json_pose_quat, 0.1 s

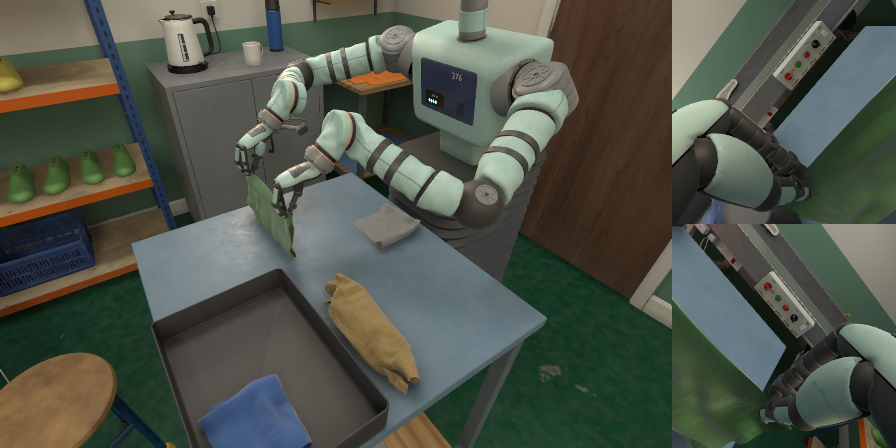R 614 -136 124, 21 0 -98, 98 7 20, 0, tips 12 32 106, 15 44 106, 5 44 106. L 614 68 125, 21 0 -98, -98 7 -20, 0, tips 12 -30 105, 18 -40 105, 4 -43 106. Base. Camera 858 672 576, -41 -68 -60, -85 52 -1
{"right": {"position": [0.614, -0.136, 0.124], "rotation": [0.077, 0.679, 0.727, 0.069], "gripper": 0.000, "thumb": [0.012, 0.032, 0.106], "index": [0.015, 0.044, 0.106], "middle": [0.005, 0.044, 0.106]}, "left": {"position": [0.614, 0.068, 0.125], "rotation": [0.074, -0.677, 0.728, -0.072], "gripper": 0.000, "thumb": [0.012, -0.030, 0.105], "index": [0.018, -0.040, 0.105], "middle": [0.004, -0.043, 0.106]}, "base": [0.000, 0.000, 0.000]}

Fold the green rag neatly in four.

{"right": {"position": [0.600, -0.136, 0.110], "rotation": [0.102, 0.673, 0.727, 0.092], "thumb": [0.015, 0.057, 0.095], "index": [0.016, 0.029, 0.099], "middle": [0.004, 0.034, 0.101]}, "left": {"position": [0.599, 0.068, 0.110], "rotation": [0.099, -0.674, 0.725, -0.095], "thumb": [0.015, -0.056, 0.095], "index": [0.016, -0.026, 0.098], "middle": [0.004, -0.036, 0.102]}}
